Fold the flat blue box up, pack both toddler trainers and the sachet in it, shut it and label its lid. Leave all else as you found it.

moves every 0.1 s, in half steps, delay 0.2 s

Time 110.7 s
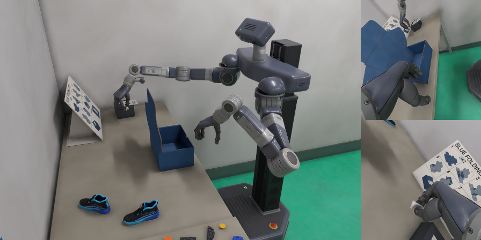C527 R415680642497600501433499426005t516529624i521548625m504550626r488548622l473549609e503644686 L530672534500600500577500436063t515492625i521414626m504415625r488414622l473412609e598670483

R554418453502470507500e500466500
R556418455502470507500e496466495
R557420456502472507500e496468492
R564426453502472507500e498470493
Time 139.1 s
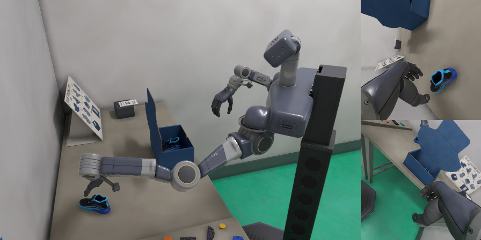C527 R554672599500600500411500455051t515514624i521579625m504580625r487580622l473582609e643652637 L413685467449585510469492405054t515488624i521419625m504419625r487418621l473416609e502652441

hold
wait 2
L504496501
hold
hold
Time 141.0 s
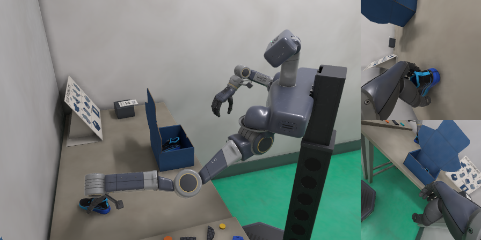C527 R554672599500600500411500455051t515514624i521579625m504580625r487580622l473582609e643652637 L413704467449585509470492405068t515494624i521411625m504412625r487411621l473411609e504661443

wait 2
Lt500494500i500505500m500505500r500505500l500506500
hold
Lt500494500i500505500m500505500r500505500l500505500
Lt500495500i500505500m500505500r500505500l500505500
L502498501t500496500i500505500m500505500r500505500l500506500
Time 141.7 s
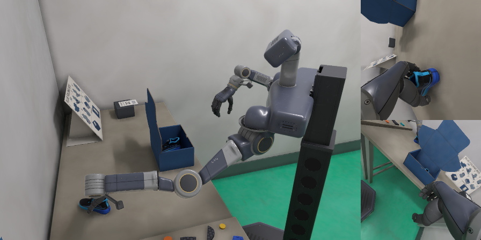C527 R555672599500600500411500455051t515514624i521579625m504580625r487580622l473582609e643652637 L413704467449585509470492405061t515491624i521415625m504415625r487415621l473416609e504661443

Lt500496500i500505500m500505500r500505500
Lt500496500i500505500m500505500r500505500l500505500
Lt500496500i500505500m500505500r500505500l500505500
Lt500496500i500505500m500505500r500505500l500505500
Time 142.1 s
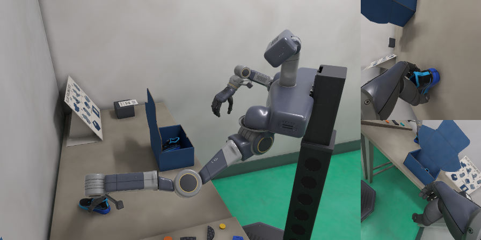C527 R555672599500600500411500455051t515514624i521579625m504580625r487580622l473582609e643652637 L413704467449585509470492405051t515486624i521420625m504420625r487420621l473422609e503661443

Lt500496500i500505500m500505500r500505500l499505500
L503498500t500496500i500505500m500505500r500505500l499505500
Lt500496500i500505500m500505500r500505500l500505500
Lt500496500i500505500m500505500r500505500l500505500
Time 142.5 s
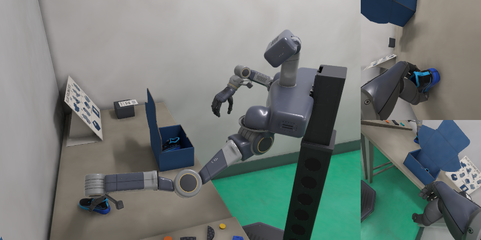C527 R555672599500600500411500455051t515514624i521579625m504580625r487580622l473582609e643652637 L413704467449585509470492405039t515481624i521426625m504427625r487427621l473428609e503661443

Lt500496500i500505500m500505500r500505500l500505500
Lt499500500i500505500m499500500r500505500l500505500
Lt500494499i500502499m500501499r500504500l500501500
Lt501487497i499505498m500502499l500499500
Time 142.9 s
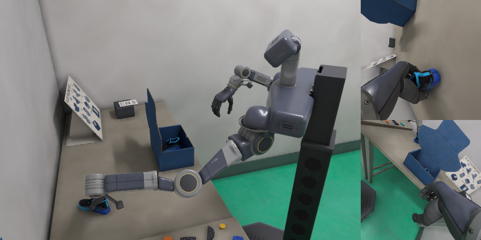C527 R555672599500600500411500455051t515514624i521579625m504580625r487580622l473582609e643652637 L413704467449585509470492405031t515478625i521432626m504432625r487433621l472435609e504661443

Lt502480495i499507498m500504499
L503492500t501483496m500504499r500502499
L503480500t501484496i500510498m500505499r500503499l500501500e499488494
L502464501i500511497m501506498e496480492
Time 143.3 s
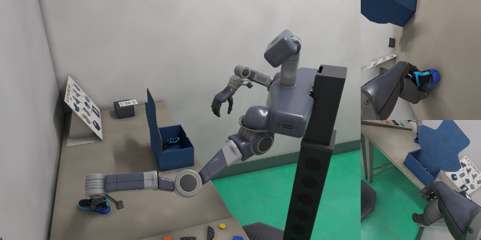C527 R555672599500600500411500455051t515514624i521579625m504580625r487580622l473582609e643652637 L413704467449585509470492405028t516476624i521432625m504432625r487435622l472435609e504661443

L502446501t500485496i500511497
L503432500
L503424500
L503438500
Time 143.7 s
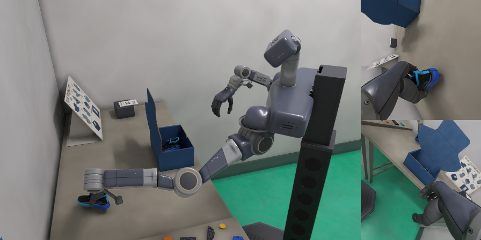C527 R555672599500600500411500455051t515514624i521579625m504580625r487580622l473582609e643652637 L413697467449585509470492405025t516474624i521433625m504434625r487436621l472436609e503658441

L503470500
hold
hold
hold
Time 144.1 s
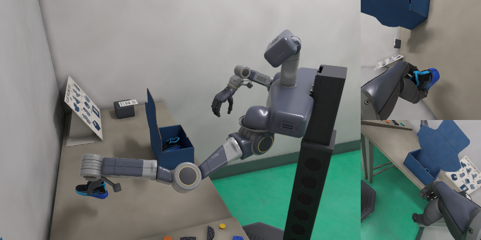C527 R555672599500600500411500455051t515514624i521579625m504580625r487580622l473582609e643652637 L413686467449585509470492405025t516474624i521434625m504434625r487437621l472436609e502653440

L532476507502492497500
L562454515502486494500
L578446517502484494500e545528449
L582442521503482492500e544518453
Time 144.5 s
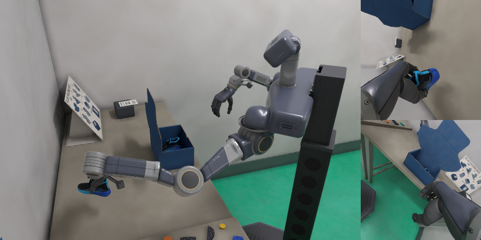C527 R554672599500600500411500455051t515514624i521579625m504580625r487580622l473582609e643652637 L418682468450586507474493404024t516473624i521434625m504434625r487437621l473436609e504655438

L587438522503480492500
L587438522503480492500
L587438522505482491500
L587436522505482491500t499486497r501502499
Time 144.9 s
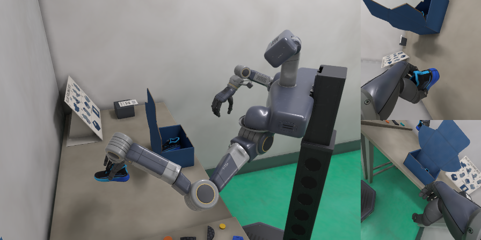C527 R555672599500600500411500455051t515514624i521579625m504580625r487580622l473582609e643652637 L436670472453588502488495401024t516473624i521434625m504434625r487437621l473436609e514660427

L588436520503480492500
L588438520502480491500e514474478
L588438523503482490500e512468479
L588440528505482491500e508466483
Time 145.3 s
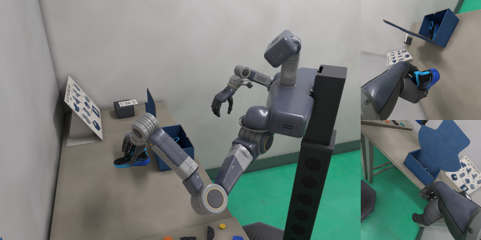C527 R555672599500600500411500455051t515514624i521579625m504580625r487580622l473582609e643652637 L455656477458591497503498400024t516474624i521434625m504434625r488437621l473436609e520660422

L586446536505480491500
L584456548503478490500
L580468560503478490500
L576480572505480491500e478454508
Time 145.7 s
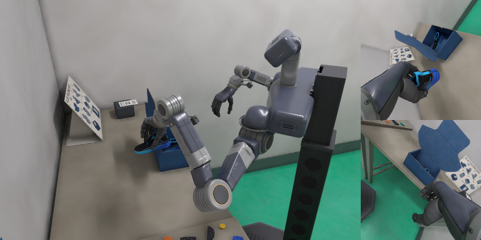C527 R555672599500600500411500455051t515514624i521579625m504580625r487580622l473582609e643652637 L474644484465594494517500402024t515474624i521434625m504434625r488437621l473436609e522652418

L570490580503480492500e471444518
L565498583503480492500e465442526
L554512590501486496500e455444541
L542526593497492500500e450446555
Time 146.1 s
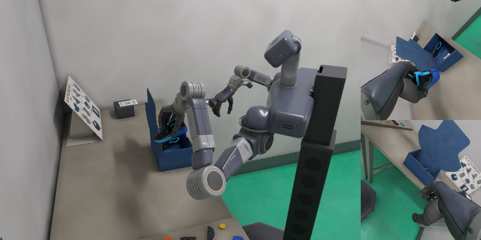C527 R555672599500600500411500455051t515514624i521579625m504580625r487580622l473582609e643652637 L491641500472596490533500406024t515474624i521434625m504434625r488437621l473436609e517642420

L526542591495496506500e452456559
L510556589493502512500e452470564
L496564583491510515500e455484571
L487568579489512517500e459492572
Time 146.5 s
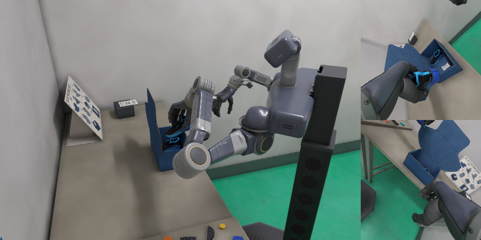C527 R555672599500600500411500455051t515514624i521579625m504580625r487580622l473582609e643652637 L498648520471594486538498407024t515474624i521434625m504434625r488437621l473436609e507630431

L481570576489512517500e464496576
L477568578489514517500
L469556582492510514500
L457536585497506508500
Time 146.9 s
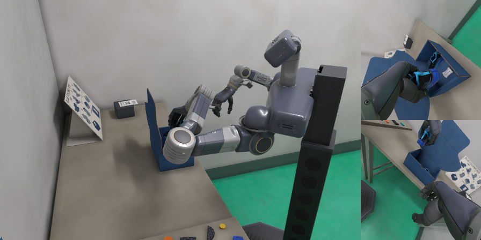C527 R555672599500600500411500455051t515514624i521579625m504580625r487580622l473582609e643652637 L495663538458589480530493405024t515474624i521434625m504434625r488437621l473436609e498626448

L458526566499502504500
L479526530t501485496i500508498m499504499r500501500e493514525
L495532504e497516500
L498544496e498526496
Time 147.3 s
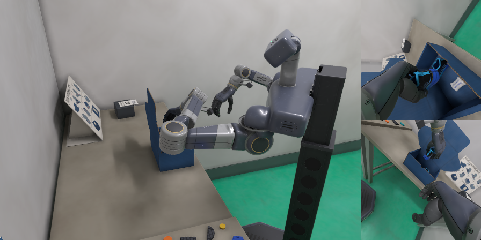C527 R555672599500600500411500455051t515514624i521579625m504580625r487580622l473582609e643652637 L487672554452585479527491404024t515474624i521434625m504434625r488437621l473436609e492629464

L498556496e498530496
L498558496
L500556497
L501556498
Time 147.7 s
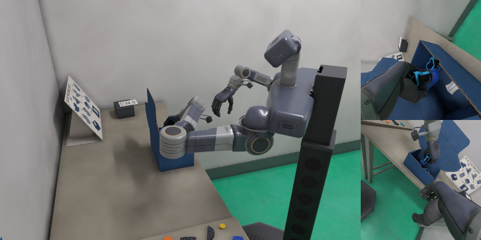C527 R555672599499600500411500455051t515514624i521579625m504580625r487580622l473582609e643652637 L486682554452585479527492404024t516473624i521434625m503434625r488436621l473436609e492633465

L501558498
L500558497e501530498
L500550497e501524498
L501536498e502522501
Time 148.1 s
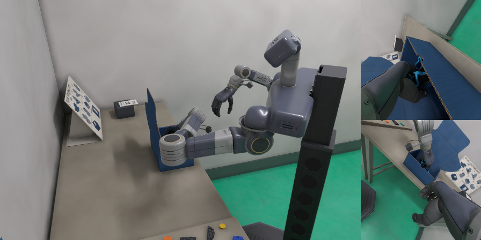C527 R555672599500600500411500455051t515514624i521579625m504580625r487580622l473582609e643652637 L486695554452585479527492404024t516473624i521434625m503434625r488436621l473436609e492641465

L504528498e502518501
L502524497e500508503
L501518498
hold
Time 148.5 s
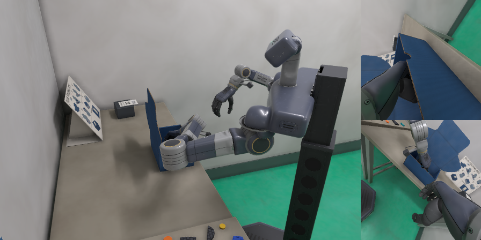C527 R555672599499600500411500455051t515514624i521579625m504580625r487580622l473582609e643652637 L486701554452585481527494404024t516473624i521434625m502434625r488436621l473436609e493646464

hold
L502510497
hold
Lt501493498i500504499m501503499
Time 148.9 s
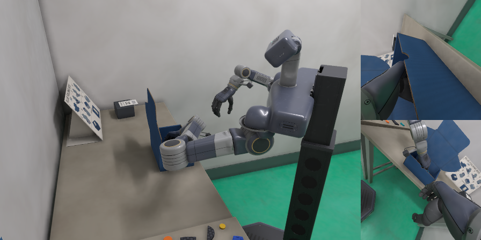C527 R555672599500600500411500455051t515514624i521579625m504580625r487580622l473582609e643652637 L486702554452586481527494404024t515473624i521434625m502434625r488436621l473436609e493646464

Lt501500500i500501500m500501500r500501500
L502506497t500502500i500498500m500499500r500498500l500498500
Lt500502500i500497500m500497500r500497500l500497500
L502482497t500503500i500496500m500496500r500496500l500495500
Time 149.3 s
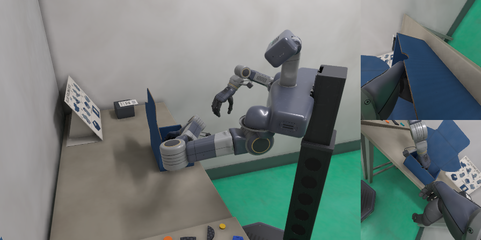C527 R555672599499600500411500455051t515514624i521579625m504580625r487580622l473582609e643652637 L486702554452586481527494404025t514474624i521434625m502434625r488436621l473436609e493646464

L502440497t501507500i500492500m501491500r500491500l500488500
L501408498t501507500m501492500r500490500l500488500e496446502
Re500500500 L504398498t501505500m501495500e499440502
L507402491501502498500m501499500r500497500e503446490
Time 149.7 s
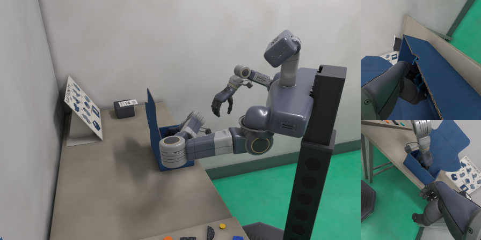C527 R554672599500600500411500455051t515514624i521579625m504580625r487580622l473582609e643652637 L486694554452586480527493404037t515479624i521427625m502427625r488429622l473427609e492643464

L512410479503502492500m501500500
L522434456504504485500
L534466430507506478500
L540490412511506470500
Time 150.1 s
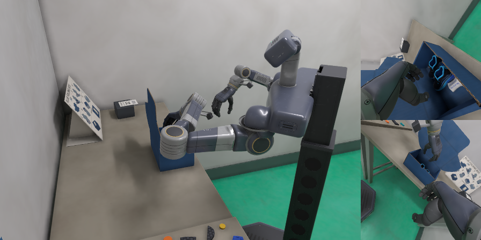C527 R555672599500600500411500455051t515514624i521579625m504580625r487580622l473582609e643652637 L488674551455588482525493403044t515483624i521424625m504424625r488423622l473422609e493631461

L541498408510506467500e550544384
L543498409510508467500
L544498410512508469500
L544500410512508469500
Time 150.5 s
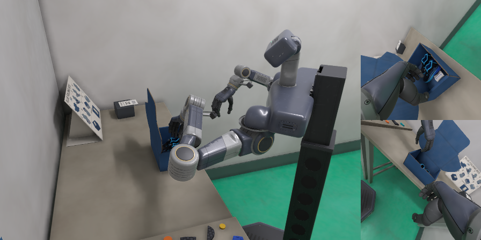C527 R555672599500600500411500455051t515514624i521579625m504580625r487580622l473582609e643652637 L497671532475596490519495402044t515483624i521424625m504424625r488424622l473422609e501637440

L543500412510508467500
L533500432507506475500
L516502467e534516476
L505502494e505498496
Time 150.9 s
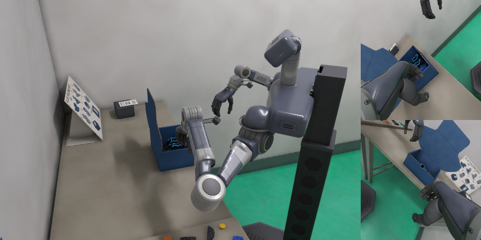C527 R555672599500600500411500455051t515514624i521579625m504580625r487580622l473582609e643652637 L506671516495600499513500401044t515483624i521424625m504424625r488424622l473422609e519651420

L502500501e497498500
hold
hold
hold
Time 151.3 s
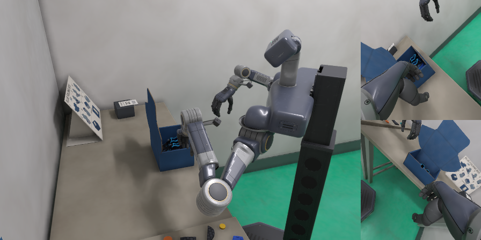C527 R555672599500600500411500455051t515514624i521579625m504580625r487580622l473582609e643652637 L509671512500600500511500401044t515483624i521424625m504424625r488424622l473422609e523653417

hold
L500500497
hold
hold
L501500498
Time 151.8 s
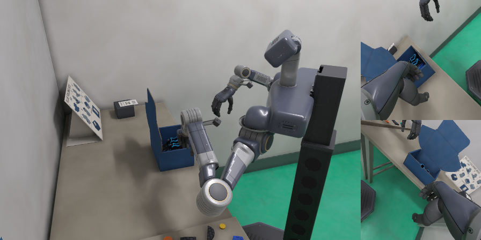C527 R555672599500600500411500455051t515514624i521579625m504580625r487580622l473582609e643652637 L508671511500600500511500401044t515483624i521424625m504424625r488424622l473422609e523653417

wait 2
R501492498e500490500 L503492500e500492500
R501478498e500478500 L503478500e500478500
R503464500e500464500 L501464498e500464500
R503452500e499456502 L501452498e497456500
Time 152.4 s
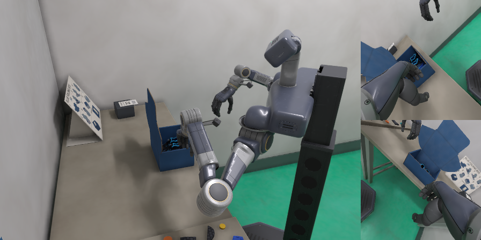C527 R555671599500600500411500455051t515514624i521579625m504580625r487580622l473582609e643651637 L508671511500600500511500401044t515483624i521424625m504424625r488424622l473422609e523653417

R503446500e496452502 L503446500e494452501
R501450498e496456502 L503450500e496454502
R501456498e497456500 L501456498e499456502
R501460498e500458500 L501460498e500458500
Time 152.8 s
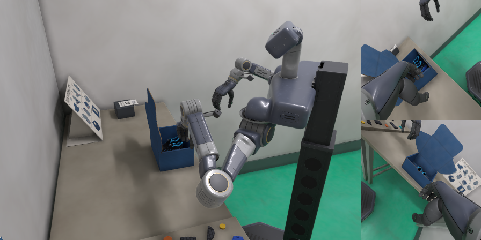C527 R555661599500600500411500455051t515514624i521579625m504580625r487580622l473582609e643642638 L508661511499600500511500401044t515483624i521424625m504424625r488424622l473422609e523644417

R501460498e500460500 L503460500e500460500
R503458500e499460502 L503458500e499460502
R503462500e500462500 L501462498e499462502
R501466498e500466500 L501466498e500466500
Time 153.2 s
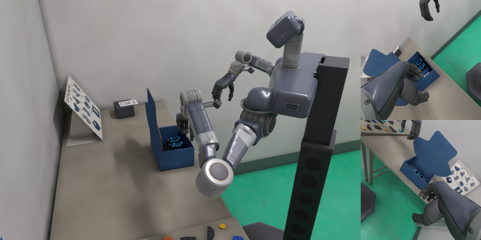C527 R555652599500600500411500455051t515514624i521579625m504580625r487580622l473582609e643632638 L508651511500600500511500401044t515483624i521424625m504424625r488424622l473422609e523634417

R501470498e501468498 L501470498e503468500
R501482498e502478497 L503482500e506478499
R503494500
hold
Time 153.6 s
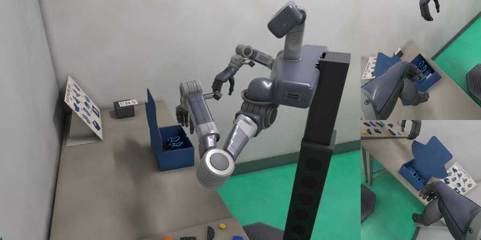C527 R555644599500600500411500455051t515514624i521579625m504580625r487580622l473582609e643624637 L508643511500600500511500401044t515483624i521424625m504424625r488424622l473422609e523626417

hold
hold
L501498498
B500498503
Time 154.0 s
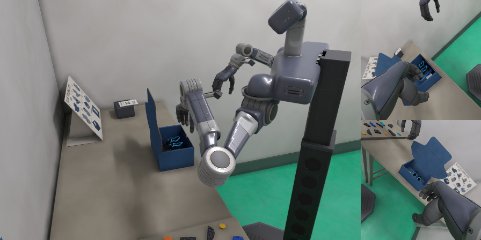C527 R555643599500600500411500455051t515514624i521579625m504580625r487580622l473582609e644623637 L508643511500600500511500401044t515483624i521424625m504424625r488424622l473422609e523625417

B502493511
B504487522
B506480533
B508473543
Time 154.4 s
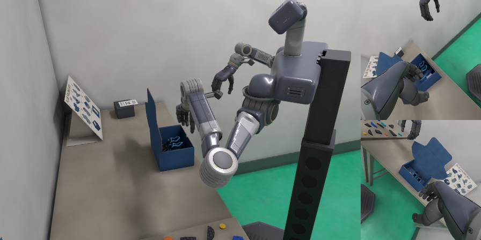C527 R553643599500600500412500453051t515514624i521579625m504580625r487580622l473582609e642623639 L509643510500600500514500401044t515483624i521424625m504424625r488424622l473422609e525625417

B510467552
B512463560
B513460567
B514457572
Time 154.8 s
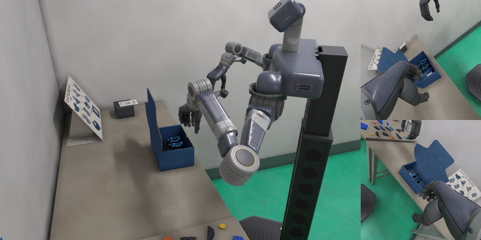C527 R544643604500600500419500441051t515514624i521579625m504580625r487580622l473582609e628623654 L512643510500600500528500404044t515483624i521424625m504424625r488424622l473422609e540625419

B515455575
B516454576
B516455576
B515456574
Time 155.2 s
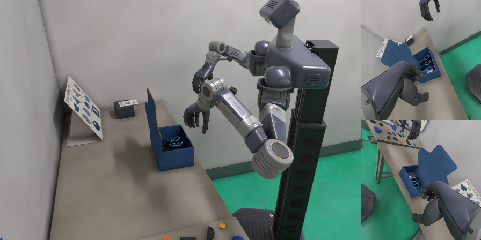C527 R528643607500600500434500425051t515514624i521579625m504580625r487580622l473582609e599623674 L518643508500600500549500413044t515483624i521424625m504424625r488424622l473422609e565625426

B514458570
B513461564
B511465557
B509470549
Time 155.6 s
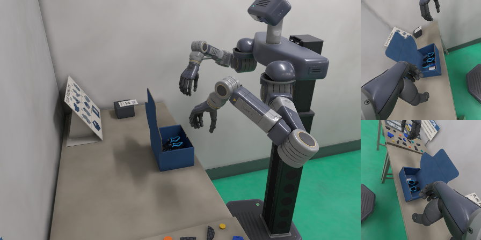C527 R511643607500600500453500412051t515514624i521579625m504580625r487580622l473582609e565623688 L524643509500600500567500426044t515483624i521424625m504424625r488424622l473422609e589625439

B507476540
B505483530
B503489518
B501496507
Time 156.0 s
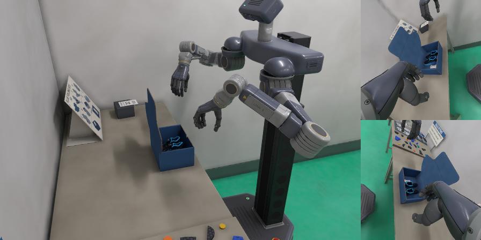C527 R501643606500600500466500406051t515514624i521579625m504580625r487580622l473582609e541623694 L528643510500600500577500436044t515483624i521424625m504424625r488424622l473422609e603625451

hold
hold
hold
hold
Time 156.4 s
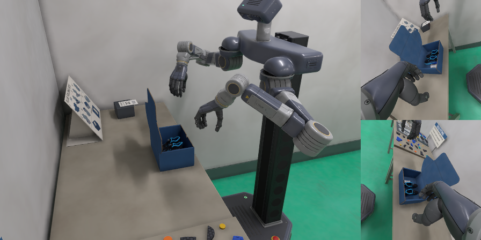C527 R500643604500600500468500405051t515514624i521579625m504580625r487580622l473582609e536623694 L529643509500600500578500437044t515483624i521424625m504424625r488424622l473422609e606625453

hold
R469518517490488500500t500506500i500495500m500495500r500495500l500495500 L472524516500516500500t500495500i500505500m500505500r500505500l500505500
R437536529481478498500 L445550528500532500500
R422546535477474497500i500495500m500495500r500495500l500495500 L431558533500536500500m500505500r500505500l500505500
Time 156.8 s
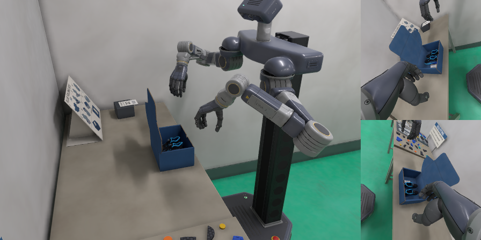C527 R499644605499600499469499405050t515514624i521579625m504580625r487580622l473582609e536623694 L528643510500600500577500436044t515483624i521424625m504424625r488424622l473422609e606625453

R422546535477474497500t500504500i500495500m500495500r500495500l500495500 L431558533500536500500t500496500i500502500m500503500
R426544536477472497500t500504500i500496500m500495500r500495500l500495500e480536474 L436556534500536500500t500495500i500503500e419518513
R427542535478472498500i500496500e464522472 L439556533499536502500t500499500i500501500e421514517
R423540531478474498500t500507499i500497500e449512465 L439556533500536503500t500495499i500503499m500502499e419516523
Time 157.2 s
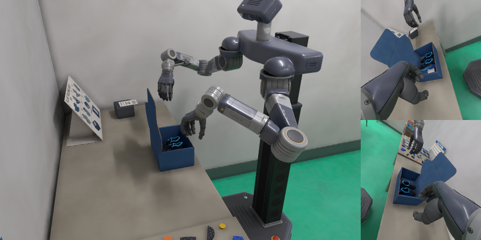C527 R484652611503599484485484402039t515520624i521574625m504574625r487574622l473576609e537638689 L514655516501600500559500419034t515478624i521429625m504429625r488429622l473427609e588631454

R418538525478476498500t500501500i500499500e434502458 L438558531502534501500t500501500i500499500m500499500
R416532513480478500500t500507499i500497500m500498500e422488450 L452566523500526500500m500499500
R416524503483480499500t500498500i500501500m500500501e414474441 L471572515499516502500m500499501
R425514492487484500500i500501500m500501500 L488562506500510503500
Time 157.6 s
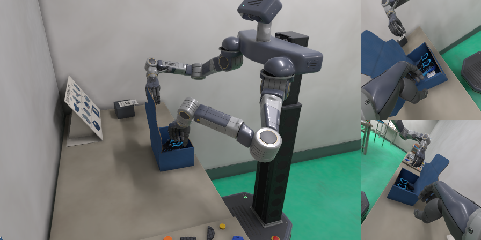C527 R464663617512593466507465406030t515525624i521569625m504570625r487570622l473572609e526641682 L499670524501600500533500405029t515474624i521431625m504430625r488429622l473427609e570634459

R435504480490488500500m500501500 L500540497
R440500473492490501500 L504526495
R459498455494494501500 L506526492
R486500426497496500500
